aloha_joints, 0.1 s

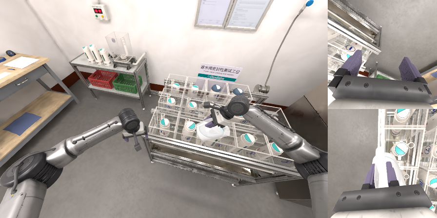R joints 44 61 -41 108 89 -81 140, 491 -311 1123, 11 43 -89, 97 -24 0, 22. L joints 70 27 -80 98 72 -93 69, 513 83 1072, 0 0 -100, 0 100 0, 94. Torso joints 492. Base. Head -11 52. Camera 234 -14 1635, 61 -12 -78, -19 -98 0
[1.221, 0.468, -1.394, 1.710, 1.265, -1.626, 1.206, 1.00, 0.762, 1.059, -0.721, 1.884, 1.545, -1.417, 2.450, 0.23, 0.492, 0.000, 0.000, 0.000, -0.190, 0.900]

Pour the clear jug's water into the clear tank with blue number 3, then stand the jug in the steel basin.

[1.222, 0.467, -1.394, 1.707, 1.265, -1.626, 1.204, 1.00, 0.694, 1.101, -0.662, 1.866, 1.648, -1.328, 2.362, 0.00, 0.492, 0.000, 0.000, 0.000, -0.191, 0.899]
